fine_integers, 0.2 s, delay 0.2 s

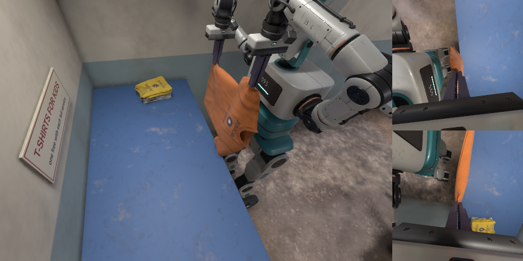R 275 -240 403, 0 0 -100, 100 1 0, 4. L 270 72 488, 0 0 -100, 100 1 0, 5. Base. Camera 678 531 858, -26 -60 -76, -94 32 8
27460,-23998,40299,-22080,-22331,76,392,26953,7246,48788,-22029,-22334,-11,468,0,0,0

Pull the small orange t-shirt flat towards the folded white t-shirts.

26852,-24030,37500,-22079,-22331,76,0,26431,7289,46072,-21991,-22350,22,585,2,-3,-2
